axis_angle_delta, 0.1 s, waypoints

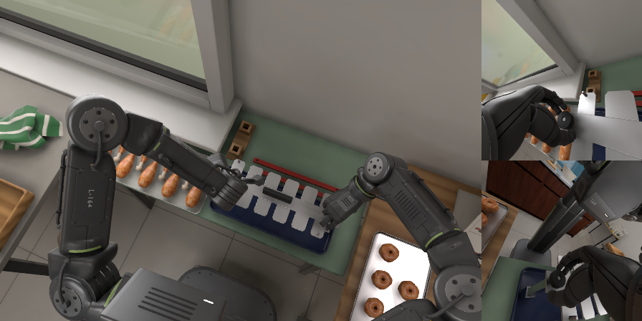R 435 -209 924, -1 2 -100, -86 51 1, 36, tips 13 15 104, 20 64 105, 5 64 105, -9 34 55, -18 33 50. L 432 105 926, 1 0 -100, -72 -70 0, 36, tips 13 -15 104, 20 -63 105, 6 -64 105, -8 -33 55, -18 -33 50. Base. Camera 172 -74 1839, 32 15 -93, 39 -92 -2

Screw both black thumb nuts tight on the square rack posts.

right position: 0.0 -0.2 0.0; rotation: -0.71 -0.07 0.70 0.8; gripper: 3.7; thumb: 0.0 -0.1 0.0; middle: 0.0 0.0 0.0; ring: 0.0 0.0 0.0; little: 0.0 0.0 0.0
left position: -0.1 -0.1 0.1; rotation: 0.57 0.24 0.79 0.8; gripper: 3.6; thumb: 0.0 0.0 0.0; index: 0.0 0.0 0.0; ring: 0.0 0.0 -0.1; little: 0.0 0.0 0.0
base: 0.0 -0.1 0.0
